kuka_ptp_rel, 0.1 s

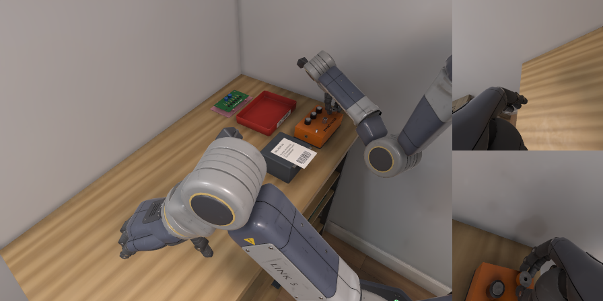R joints 6 20 41 89 -51 -99 78, 291 -516 74, -1 0 -100, -69 -72 0, 18, tips 15 31 124, 23 64 125, 6 64 125, -10 40 65, -21 39 58. L joints -4 42 -3 99 -2 -104 6, 553 154 276, 0 0 -100, -100 0 0, 96, tips 15 12 123, 21 -106 124, 4 -106 125, -13 -107 122, -28 -104 102. Torso joints 698. Base. Camera 375 325 697, 26 -66 -71, -96 -28 -9

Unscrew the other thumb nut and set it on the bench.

R: PTP_REL {A1 -0.19, A2 -4.47, A3 -0.44, A4 4.19, A5 5.53, A6 4.59, A7 -8.02}
R: GRIP(2.1)
R: SET_ring({ring_x 0.0, ring_y -0.1, ring_z -1.6})
R: SET_little({little_x 0.2, little_y 1.0, little_z -1.5})
